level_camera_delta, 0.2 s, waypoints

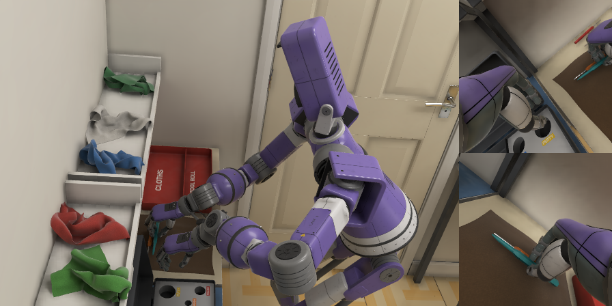R -121 1280 1267, -26 96 3, -96 -26 -6, 8, tips 15 34 125, 20 57 126, 4 56 125, -12 52 121. L -45 1182 1059, -8 100 1, 99 8 -12, 23, tips 15 -28 124, 21 -66 126, 4 -66 125, -12 -66 122. Base. Camera 1305, 6 59 80, 100 -9 0

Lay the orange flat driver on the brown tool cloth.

R500501500500500499502t500499500i500501500m500501500r500501500 L500501500500500500501t500500500i500500500r500500501 B500501500
